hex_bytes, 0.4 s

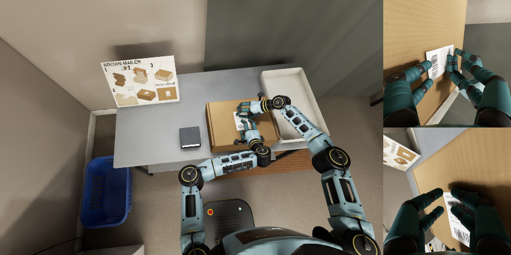R 243 893 442, -68 72 15, 70 70 -15, 12, tips 18 -14 131, 19 14 131, -19 14 132, -19 -14 131. L 253 857 338, -7 57 82, -6 -82 57, 51, tips 19 34 131, 19 -33 131, -19 -34 131, -19 34 131. Base. Camera 1060, -3 93 37, 100 3 0

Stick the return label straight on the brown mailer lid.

66E862799800800800E4D800800800800800800800800800800800800B9A85D6988008008008A4800800800800800800800800800800800800800800800
